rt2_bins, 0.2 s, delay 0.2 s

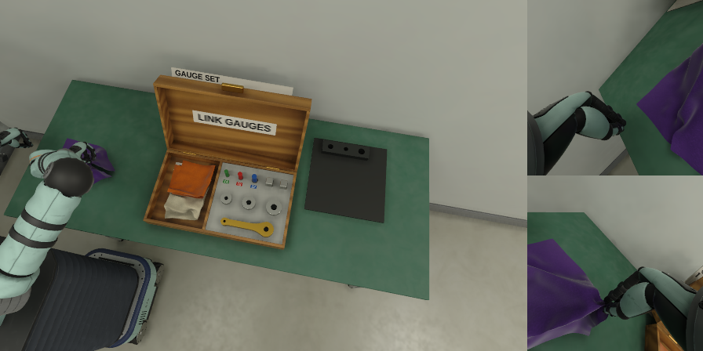R 487 -124 118, 1 0 -100, 100 -3 0, 0, tips 11 30 105, 18 40 105, 1 42 106. L 492 113 117, 0 0 -100, -100 2 0, 0, tips 12 -40 103, 19 -44 106, 4 -39 105. Base. Camera 167 -817 1107, 35 7 -93, 20 -98 0

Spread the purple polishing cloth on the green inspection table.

0 132 128 137 128 128 129 255 128 128 128 128 128 128 128 128 128 130 128 137 128 128 128 255 128 128 128 128 128 128 127 127 128 128 128 128
